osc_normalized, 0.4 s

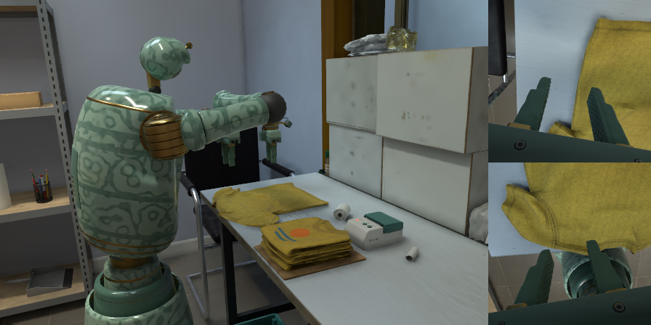R 383 88 901, -1 1 -100, 12 -99 -1, 38. L 592 173 867, -1 1 -100, -11 -99 -1, 42. Base. Camera -53 -1219 1228, 34 91 -24, 93 -37 -6

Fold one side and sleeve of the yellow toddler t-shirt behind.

[0.003, 0.340, -0.336, 0.006, 0.001, -0.108, 0.31, 0.181, -0.107, -0.253, -0.010, -0.002, 0.079, 0.32, 0.000, 0.000, 0.000]
